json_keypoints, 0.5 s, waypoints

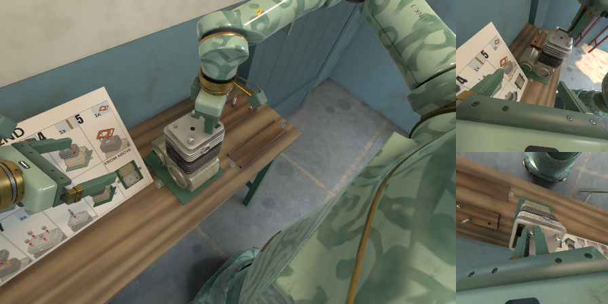R 416 -63 1013, 0 1 -100, -51 86 1, 12. L 489 185 1023, 15 -80 -58, -98 -19 1, 110. Base. Camera 177 209 1457, 30 -47 -83, -69 -71 15
{"right": {"points": [416.5, -63.5, 1132.7, 424.4, -76.8, 1012.6, 407.9, -49.0, 1012.8]}, "left": {"points": [471.3, 280.3, 1093.1, 425.8, 172.0, 1023.7, 553.2, 197.3, 1022.1]}, "base": [0.0, 0.0, 0.000]}

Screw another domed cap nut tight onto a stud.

{"right": {"points": [415.8, -63.1, 1128.5, 413.1, -75.7, 1008.4, 418.1, -49.6, 1008.5]}, "left": {"points": [471.1, 280.1, 1093.4, 425.7, 171.9, 1023.8, 553.2, 197.4, 1022.4]}, "base": [0.4, -0.4, 0.001]}
